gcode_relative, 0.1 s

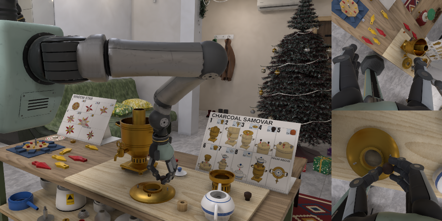R 460 -253 90, 16 4 -99, 29 -96 1, 22, tips 0 -18 144, 23 13 145, 0 22 147, -23 13 145. L 358 346 530, 43 -6 -90, 52 -80 30, 126, tips 0 76 145, 23 -74 147, 0 -74 147, -23 -74 147. Base. Camera -381 -818 536, 82 54 -19, 55 -83 1

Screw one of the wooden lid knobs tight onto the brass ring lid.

T1 G91 G1 X5.4 Y-1.3 Z-2.5 A0.0 B0.0 C0.0 S6.7
T1 M100 (middle) 0.0 -1.2 -0.7
